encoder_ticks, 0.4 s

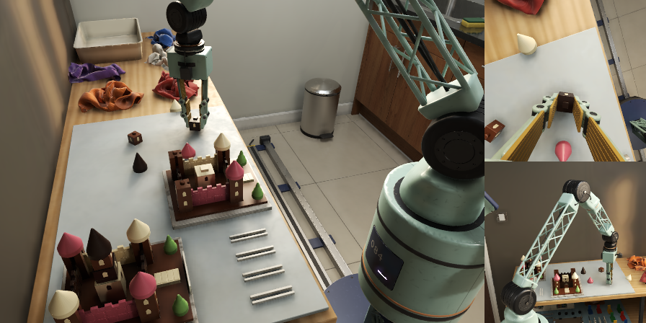R joints 52 39 105 0 36 64, 496 -593 831, 0 0 -100, -90 44 0, 36. Torso joints 22. Base. Camera 646 481 1454, -23 -77 -60, -96 28 0
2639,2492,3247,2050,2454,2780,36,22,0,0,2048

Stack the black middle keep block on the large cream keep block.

2586,2417,3316,2049,2459,2771,33,22,0,0,2048
